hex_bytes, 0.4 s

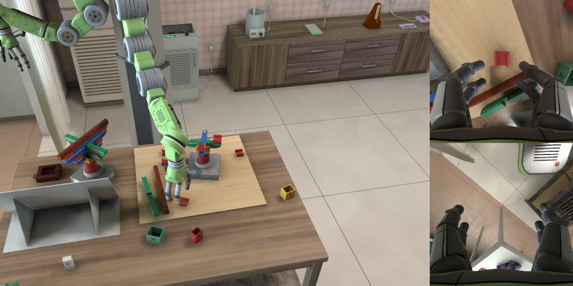R -963 921 1715, 0 100 0, 80 0 -60, 126, tips 18 -74 147, 18 74 147, -18 74 147, -18 -74 147. L -133 1089 1015, 0 100 0, -32 0 -95, 59, tips 19 38 147, 18 -37 146, -18 -38 146, -18 38 146. Base. Camera 1937, 0 64 77, 100 0 0

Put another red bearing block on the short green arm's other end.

8008008008008008000008008008008008008008008008008008008007F980788B8008008009F680079180080086A80080086380B80079D7FD800800800
